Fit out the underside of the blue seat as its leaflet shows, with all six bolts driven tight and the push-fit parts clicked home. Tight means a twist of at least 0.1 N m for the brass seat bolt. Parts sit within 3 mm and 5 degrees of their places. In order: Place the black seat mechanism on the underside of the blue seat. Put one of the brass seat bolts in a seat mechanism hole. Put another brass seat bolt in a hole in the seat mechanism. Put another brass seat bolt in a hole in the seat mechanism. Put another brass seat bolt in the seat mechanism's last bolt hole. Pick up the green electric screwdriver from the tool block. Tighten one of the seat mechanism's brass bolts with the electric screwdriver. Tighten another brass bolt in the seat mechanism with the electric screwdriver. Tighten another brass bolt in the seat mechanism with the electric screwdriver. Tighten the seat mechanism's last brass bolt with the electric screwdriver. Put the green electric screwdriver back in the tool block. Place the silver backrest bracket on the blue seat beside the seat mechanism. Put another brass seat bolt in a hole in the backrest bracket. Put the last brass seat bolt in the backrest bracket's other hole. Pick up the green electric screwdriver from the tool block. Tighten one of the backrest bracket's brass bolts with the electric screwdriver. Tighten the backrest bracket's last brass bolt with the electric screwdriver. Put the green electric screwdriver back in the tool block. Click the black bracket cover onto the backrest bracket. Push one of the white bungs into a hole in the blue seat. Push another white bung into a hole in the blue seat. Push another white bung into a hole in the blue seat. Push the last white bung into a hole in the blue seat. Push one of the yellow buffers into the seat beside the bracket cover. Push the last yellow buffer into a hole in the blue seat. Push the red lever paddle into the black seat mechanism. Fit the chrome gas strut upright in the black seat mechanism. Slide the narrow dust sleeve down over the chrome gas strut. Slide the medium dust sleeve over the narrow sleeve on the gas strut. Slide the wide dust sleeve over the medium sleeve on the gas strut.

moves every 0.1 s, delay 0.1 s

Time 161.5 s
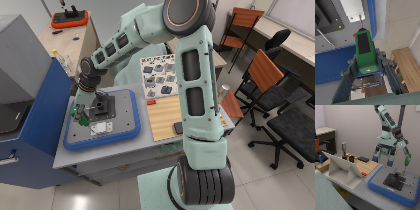C552 R406626333445582484528500404041e518524323

hold
hold
hold
R509495502
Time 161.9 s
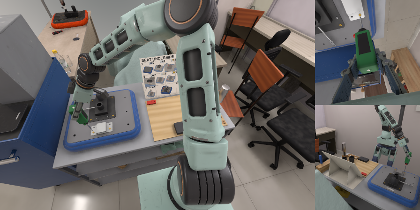C552 R406624333445582484528500404041e518523323

R518491504501501501500
R530492507500502501500
R537497508500502500500
R538502509
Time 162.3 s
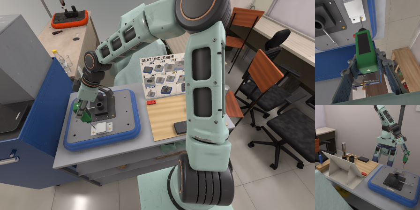C552 R415621335444582486526501403041e528520320

R532504508499501500500
R523507506499501500500
R515509504
R507506501
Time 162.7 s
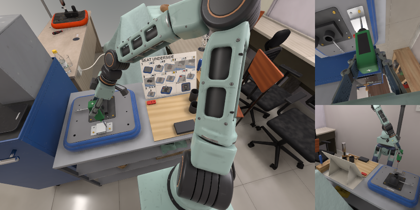C552 R427624338443581486525501403041e537521320

R502501501500501499500
R500499500
hold
R500500500
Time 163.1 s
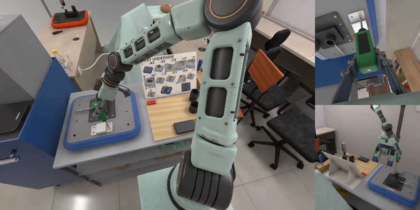C552 R428625338444582487524500403041e537521320

R501502500
R501504500
R500504500
R500504500
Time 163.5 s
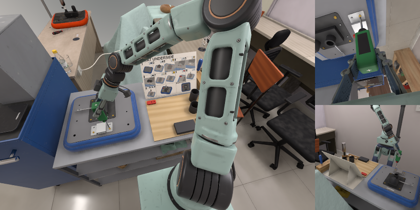C552 R428626339444582487524500403041e536521321

R500504500
R501505500
hold
hold
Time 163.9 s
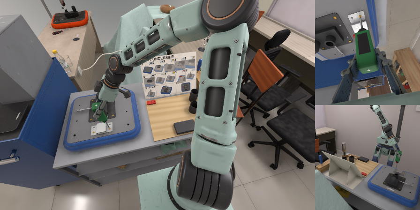C552 R428627339444581487524500403041e536522322

hold
hold
hold
hold
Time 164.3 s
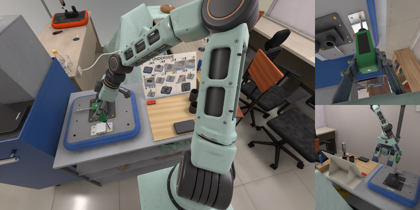C552 R428627339444581486524500403041e536522322

hold
hold
hold
hold
